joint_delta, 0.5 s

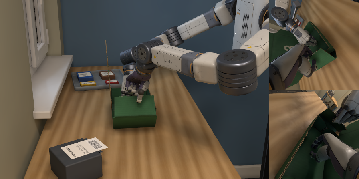R joints 57 27 -72 83 85 -58 -49, 538 -17 17, 7 1 -100, -3 100 0, 16, tips 15 33 123, 23 61 124, 6 65 125, -10 40 65, -21 39 59. L joints 70 45 -80 104 79 -60 -36, 536 129 103, 24 18 -95, -6 98 17, 0, tips 17 -39 105, 19 -54 107, 6 -47 68, -9 -41 58, -21 -41 52. Torso joints 740. Base. Camera 620 1270 579, -6 -94 -35, -100 7 0

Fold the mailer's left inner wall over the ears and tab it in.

R494497498489501503489506t499496501i501504501m500500500r500500499l500500500 L517447487483487496544501t504484491i504515488m500501496r499499498l500500499 T499 B500500500
